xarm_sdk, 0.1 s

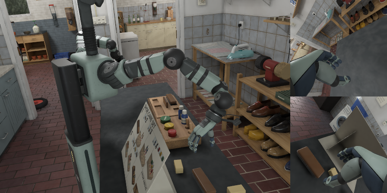R 218 -635 162, 0 0 -100, -98 21 0, 68, tips 13 -1 104, 17 80 106, 3 80 106, -11 80 102. L 423 320 203, 0 0 -100, -97 -26 0, 41, tips 13 -13 105, 17 -66 105, 3 -66 106, -10 -66 102. Base. Camera -366 -1191 728, 48 79 -39, 84 -54 -8
right.set_servo_cartesian([217.8, -635.2, 161.8, 179.8, 0.2, -102.1])
right.set_gripper_position(719)
right.move_thumb(13.0, -1.2, 104.4)
right.move_index(17.5, 79.7, 105.5)
right.move_middle(3.5, 79.6, 105.6)
right.move_ring(-10.8, 80.1, 102.4)
left.set_servo_cartesian([423.0, 320.0, 203.4, -179.8, 0.1, -75.0])
left.set_gripper_position(428)
left.move_thumb(12.7, -12.6, 104.6)
left.move_index(17.5, -65.6, 105.2)
left.move_middle(3.3, -65.9, 105.6)
left.move_ring(-10.3, -65.7, 102.3)
base.move(0.0, 0.0, 0.0)

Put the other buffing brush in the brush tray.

right.set_servo_cartesian([203.1, -648.1, 145.9, 179.7, 0.3, -108.1])
right.move_thumb(13.1, -1.2, 104.5)
right.move_index(17.4, 79.2, 105.4)
right.move_middle(3.5, 79.8, 105.6)
right.move_ring(-10.8, 79.7, 102.3)
left.set_servo_cartesian([422.9, 319.8, 203.5, -179.8, 0.1, -75.0])
left.set_gripper_position(432)
left.move_thumb(12.9, -12.0, 104.6)
left.move_index(17.3, -65.5, 105.0)
left.move_middle(3.3, -66.3, 105.5)
left.move_ring(-10.2, -65.2, 102.2)
base.move(0.0, -0.1, 0.0)
